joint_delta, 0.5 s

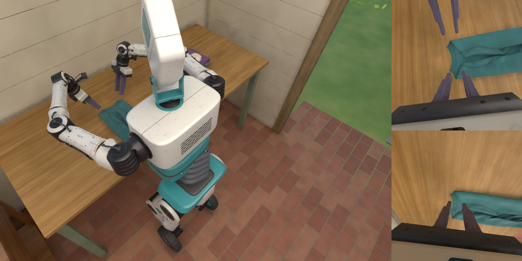R joints 85 20 -86 53 -77 77 -57, 613 -83 89, 1 37 -93, -100 3 0, 34. L joints 83 17 -80 49 -81 81 -62, 615 75 89, -1 -37 -93, -100 3 0, 33. Torso joints 335. Base. Camera -390 388 1053, 39 -46 -79, -74 -67 2

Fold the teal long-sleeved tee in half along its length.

R479466498445505501478500 L482465496441503500475500 B500500500
